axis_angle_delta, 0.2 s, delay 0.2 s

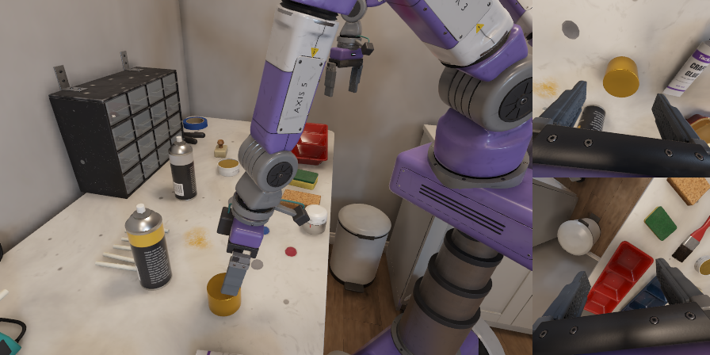R 488 13 1031, 0 0 -100, 0 100 0, 94. L 180 556 846, 14 21 -97, -83 55 0, 94. Camera -179 731 1267, 72 -48 -51, -54 -84 3

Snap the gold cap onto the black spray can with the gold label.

right position: 0.0 0.0 0.0
left position: 0.1 0.2 -0.7; rotation: 0.37 -0.10 0.92 1.5
